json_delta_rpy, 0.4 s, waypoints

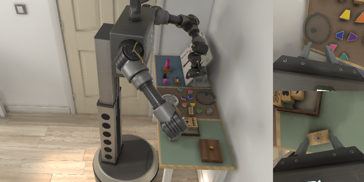R 333 -199 28, 26 16 -95, 52 -85 0, 68. L 481 247 113, 33 -1 -94, -93 -18 -33, 47. Base. Camera 315 -1300 1285, -14 75 -65, 98 21 3

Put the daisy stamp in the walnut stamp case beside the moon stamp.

{"right": {"position": {"x": 7.9, "y": 3.8, "z": 27.7}, "rotation": {"roll": 0.1, "pitch": 0.0, "yaw": 4.2}, "grip": 0.53}, "left": {"position": {"x": 0.1, "y": -0.1, "z": 0.1}}}
